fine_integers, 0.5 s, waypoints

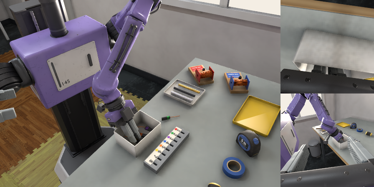R 298 -266 1037, 26 96 -13, 96 -25 9, 94. L 479 9 822, 52 7 -85, -13 99 0, 12. Camera 917 -266 1452, -62 45 -65, 64 77 -7
29764,-26639,103723,-14713,-12344,-13870,9400,47949,880,82155,-1736,25818,510,1150

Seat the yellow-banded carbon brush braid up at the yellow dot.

29782,-26615,103722,-14695,-12351,-13881,9400,48580,1292,86606,-3173,25948,-534,738
